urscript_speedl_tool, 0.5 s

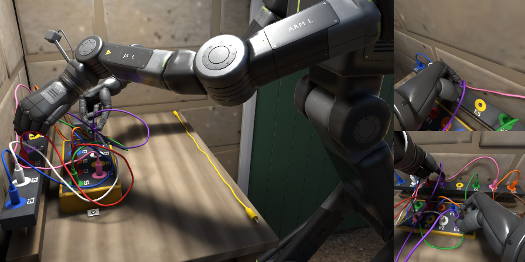R -256 356 816, 8 80 -60, -99 0 -14, 2, tips 15 36 124, 16 60 125, 7 44 65, -10 42 58, -21 41 53. L -367 309 689, -55 80 23, 38 0 93, 2, tips 15 -35 124, 16 -58 126, 7 -45 63, -10 -43 56, -22 -41 51. Base. Camera 460, 1 41 91, 100 -2 0

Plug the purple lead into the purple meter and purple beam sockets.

speedl(in_tool([-0.011, 0.002, 0.015, -0.02, 0.09, -0.02]), a=5) # right
rq_move(255) # right
set_thumb([0.000, 0.000, 0.000]) # right
set_index([0.000, 0.000, 0.000]) # right
set_middle([0.000, 0.000, 0.000]) # right
set_ring([0.000, 0.000, 0.000]) # right
set_little([0.000, 0.000, 0.000]) # right
speedl(in_tool([-0.012, 0.003, 0.010, 0.00, 0.00, 0.00]), a=5) # left
rq_move(255) # left
set_thumb([0.000, 0.000, 0.000]) # left
set_index([0.000, 0.000, 0.000]) # left
set_middle([0.000, 0.000, 0.000]) # left
set_ring([0.000, 0.000, 0.000]) # left
set_little([0.000, 0.000, 0.000]) # left
set_base([0.000, 0.000, 0.000])
